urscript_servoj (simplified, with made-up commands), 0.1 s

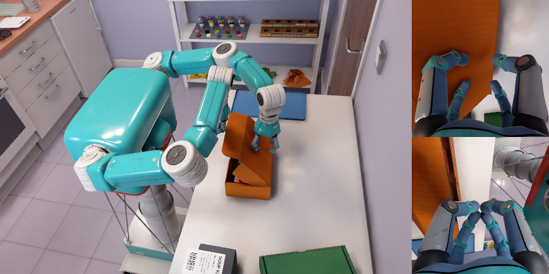R joints 107 29 -63 91 117 -102 -48, 351 -2 217, -16 -1 -99, -74 66 11, 7, tips 0 -11 121, 9 0 120, 0 9 120, -8 0 120. L joints 107 21 -80 57 -71 94 106, 519 14 149, -6 0 -100, 67 74 -4, 48, tips 0 31 123, 30 0 123, 0 -30 123, -30 0 123. Torso joints 386. Base. Camera 592 -751 973, -25 66 -71, 96 24 -11
right: servoj([1.8683, 0.5013, -1.1019, 1.5928, 2.0383, -1.7818, -0.8392])
right: rq_move(242)
right: set_thumb([0.000, -0.011, 0.121])
right: set_index([0.009, 0.000, 0.120])
right: set_middle([0.000, 0.009, 0.120])
right: set_ring([-0.008, 0.000, 0.120])
left: servoj([1.8673, 0.3734, -1.4001, 0.9964, -1.2420, 1.6426, 1.8414])
left: rq_move(158)
left: set_thumb([0.000, 0.031, 0.123])
left: set_index([0.030, 0.000, 0.123])
left: set_middle([0.000, -0.030, 0.123])
left: set_ring([-0.030, 0.000, 0.123])
set_torso([0.386])
set_base([0.000, 0.000, 0.0000])

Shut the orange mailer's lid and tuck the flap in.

right: servoj([1.8418, 0.5064, -1.1212, 1.6449, 1.9908, -1.7445, -0.8136])
right: rq_move(218)
right: set_thumb([0.000, -0.016, 0.123])
right: set_index([0.016, 0.000, 0.123])
right: set_middle([0.000, 0.016, 0.124])
right: set_ring([-0.016, 0.000, 0.124])
left: servoj([1.8679, 0.3701, -1.4000, 0.9963, -1.2420, 1.6425, 1.8396])
left: rq_move(155)
left: set_index([0.031, 0.000, 0.123])
left: set_middle([0.000, -0.033, 0.124])
